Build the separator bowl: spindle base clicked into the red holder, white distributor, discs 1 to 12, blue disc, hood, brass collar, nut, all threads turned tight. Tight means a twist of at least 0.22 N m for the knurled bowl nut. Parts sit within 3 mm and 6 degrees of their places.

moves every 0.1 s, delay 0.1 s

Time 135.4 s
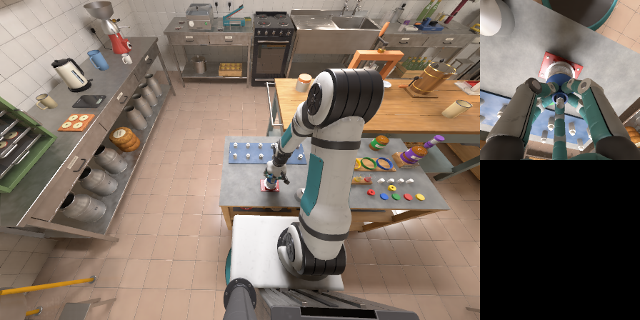C556 R546704357500600500416500555021t500482646i517495645m511515646r489515646l482494646e547547316

R501502499t500499500i501500500m501500500r500501500l499500500
R501500499
Rt500499499m500500499r500500499
Ri501500499m500501499r499500499l499500499
Rt500497500i503499500m501502500r498502500l497499500
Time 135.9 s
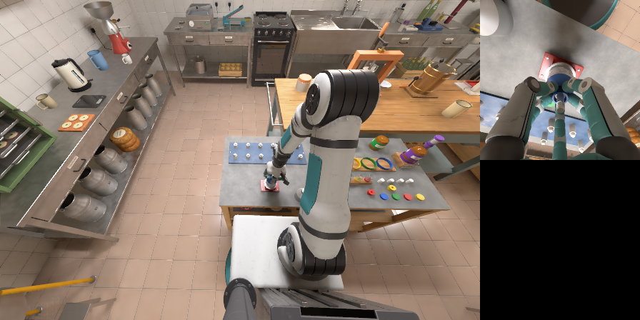C556 R546705357500600500416500555025t500480646i519494646m512517646r488517646l481494646e547549317

Rt500493500i507498500m504506500r496506500l492497500
Rt500490501i510497501m506508501r494508501l490497501
Rt500491501
Rt500495500
Ri502499500r499502500
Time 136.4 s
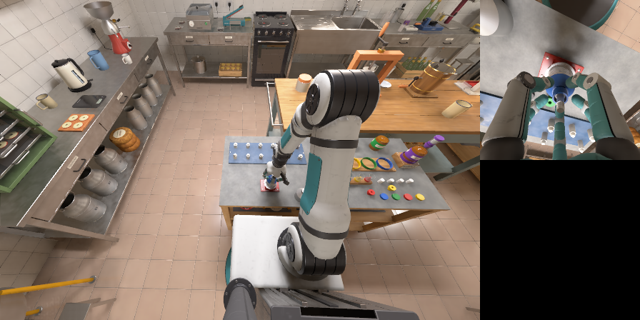C556 R546705357500600500416500555045t500470647i528491646m518525647r482524647l471490646e547549317

hold
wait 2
R501492499t500498500i502499500m501502500r499502500l498499500
R502483499
R507471496m501501500
R516467492
